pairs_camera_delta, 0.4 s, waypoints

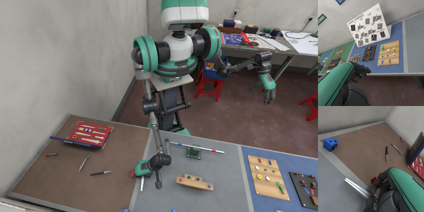R -90 394 789, -2 69 72, -100 -1 -1, 2, tips 18 33 107, 18 57 108, 7 44 65, -10 41 58, -21 40 52. L 582 -56 837, -2 67 74, -40 -69 61, 96, tips 15 12 123, 21 -106 124, 4 -106 125, -13 -107 122, -28 -104 102. Base. Camera 1659, 2 -67 -74

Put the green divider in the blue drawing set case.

R: position x=-81 y=-82 z=+3 rotation rx=+0.2 ry=-9.0 rz=-10.0 grip=-2 thumb thumb_x=+1 thumb_y=+11 thumb_z=-7 index index_x=+3 index_y=-12 index_z=-8 middle middle_x=+0 middle_y=+1 middle_z=-2 ring ring_x=+0 ring_y=+1 ring_z=-1 little little_x=+0 little_y=+1 little_z=-1 | L: position x=-1 y=-1 z=+0 rotation rx=+0.4 ry=+0.0 rz=+0.1
